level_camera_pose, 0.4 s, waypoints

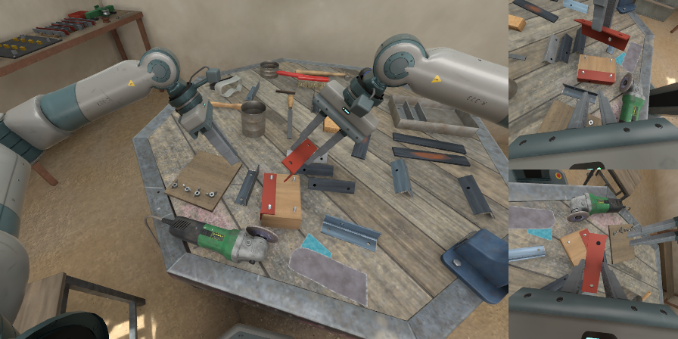R 122 379 408, -46 89 8, -69 -41 59, 40. L -59 414 431, 50 86 -10, 11 -18 -98, 22. Base. Head 11 47. Camera 598, 0 73 68, 100 0 0
R531595352454589508431459559040 L485603358550586490511482402022 B500500500 E500500

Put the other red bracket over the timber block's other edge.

R530610349494600501402494518030 L474620357506600499529498404022 E499500
